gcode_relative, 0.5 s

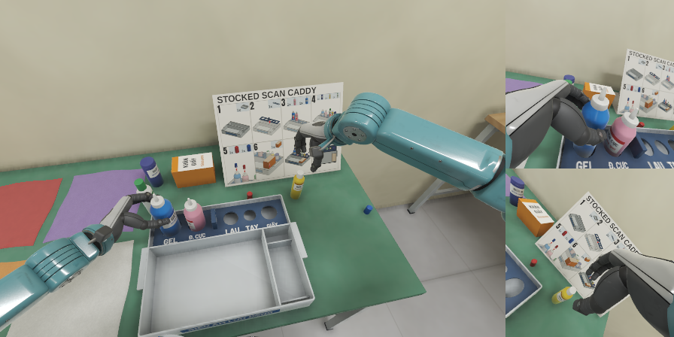R 539 -143 203, 0 0 -100, 94 34 0, 54, tips 15 12 125, 22 82 125, 4 82 126. L 424 230 131, 35 -75 -57, -91 -42 0, 45, tips 16 -14 124, 21 -74 125, 4 -75 126. Base. Head 0 49. Camera 115 0 646, 66 0 -75, 0 -100 0

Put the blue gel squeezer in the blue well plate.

T1 G91 G1 X0.0 Y0.0 Z0.0 A0.0 B0.0 C0.0 S54.6
T2 G91 G1 X-0.3 Y0.4 Z-12.4 A0.0 B0.0 C0.0 S30.5
